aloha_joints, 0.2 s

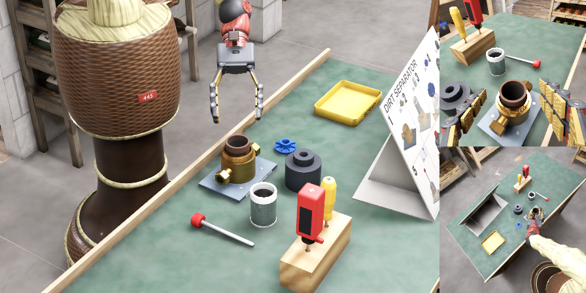R joints -19 -8 74 81 -102 42 -39, 653 28 156, 71 -44 -55, -53 -85 0, 86. Torso joints 248. Camera 1897 -740 1102, -71 41 -58, 52 85 -3
[-0.339, -0.147, 1.294, 1.418, -1.780, 0.730, -0.687, 0.65, 0.248]

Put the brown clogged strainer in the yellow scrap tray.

[-0.320, -0.112, 1.306, 1.381, -1.807, 0.722, -0.673, 0.65, 0.248]
